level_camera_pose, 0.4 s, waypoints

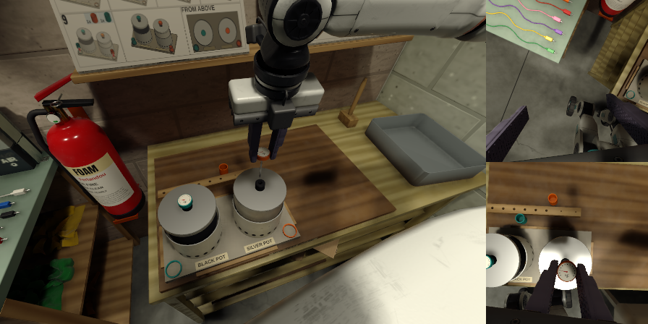R 41 296 300, -4 98 18, 98 0 21, 30. L -447 171 13, 0 100 0, 63 0 78, 128. Base. Head -26 47. Camera 1329, 0 73 68, 100 0 0
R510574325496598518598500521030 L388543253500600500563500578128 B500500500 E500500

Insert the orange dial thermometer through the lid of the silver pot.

R511575324496598517598500522025
